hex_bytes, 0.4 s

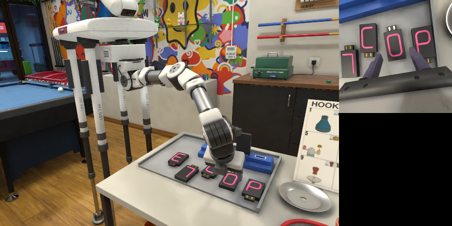R 177 413 617, 28 85 46, 86 -1 -51, 66. Base. Camera 477, -1 30 95, 100 4 0

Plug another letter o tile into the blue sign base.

79F7F78B37F97F6826670800800800
